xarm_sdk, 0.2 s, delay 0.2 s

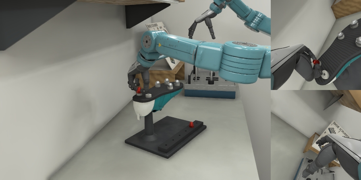R 532 -196 353, 0 0 -100, 100 0 0, 96, tips 15 -12 123, 21 106 124, 4 106 125. L 623 339 196, -1 0 -100, -95 32 1, 6, tips 18 -31 106, 18 -61 107, 7 -43 65. Base. Camera 196 1125 470, 47 -84 -28, -88 -48 -5
right.set_servo_cartesian([532.0, -195.7, 353.4, -180.0, 0.0, 90.0])
right.set_gripper_position(850)
right.move_thumb(15.0, -12.0, 123.1)
right.move_index(21.2, 105.6, 124.3)
right.move_middle(4.0, 106.3, 125.3)
left.set_servo_cartesian([623.3, 339.3, 196.3, 179.4, -0.1, -108.6])
left.set_gripper_position(53)
left.move_thumb(17.9, -31.4, 106.3)
left.move_index(18.1, -61.3, 107.0)
left.move_middle(6.5, -43.4, 64.7)
base.move(0.0, 0.0, 0.0)

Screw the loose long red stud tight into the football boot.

right.set_servo_cartesian([532.4, -195.6, 353.3, -180.0, 0.0, 90.0])
left.set_servo_cartesian([625.4, 339.7, 195.5, 180.0, -0.1, -124.1])
left.set_gripper_position(77)
left.move_thumb(17.8, -28.8, 106.4)
left.move_index(18.1, -62.3, 107.0)
left.move_middle(6.5, -43.3, 66.1)
base.move(0.1, 0.0, 0.0)
